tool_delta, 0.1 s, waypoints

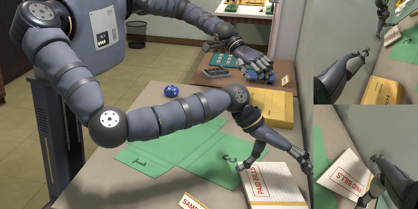R 293 572 741, -1 94 -34, 100 0 -2, 96, tips 15 -36 106, 21 130 107, 4 130 108, -13 131 105, -30 123 86. L 334 489 1123, 36 89 -28, -34 40 85, 0, tips 64 -96 79, 23 -80 105, 4 -85 111, -13 -78 106, -32 -69 91. Base. Camera 1392, 0 45 89, 100 0 0

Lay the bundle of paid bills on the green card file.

R507502520499500499500t500499500i500499501m500499500r500500500l500502497 L500500500500500500500t500500500i500500500m500500500r500500500l500500501 B500500500
